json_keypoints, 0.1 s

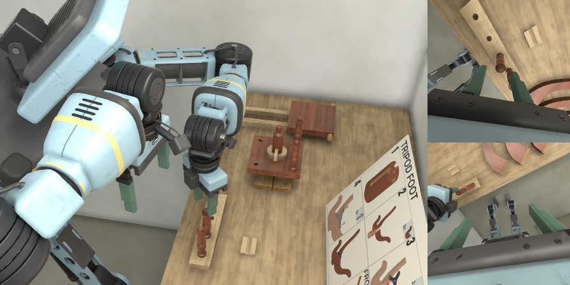R 363 -39 359, 0 0 -100, 0 -100 0, 110. L 386 152 133, -1 0 -100, 85 -53 -1, 46. Base. Camera 745 -603 1018, -31 70 -64, 91 40 0
{"right": {"points": [363.0, -38.6, 479.1, 363.2, 26.4, 359.1, 363.2, -103.6, 359.1]}, "left": {"points": [386.3, 151.4, 252.9, 413.7, 133.9, 132.7, 357.5, 169.1, 133.0]}, "base": [0.0, 0.0, 0.000]}

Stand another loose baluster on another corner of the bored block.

{"right": {"points": [363.1, -38.8, 479.1, 363.4, 26.2, 359.2, 363.3, -103.8, 359.1]}, "left": {"points": [387.3, 151.9, 251.9, 414.7, 134.3, 131.7, 358.5, 169.5, 132.0]}, "base": [0.0, -0.1, 0.000]}
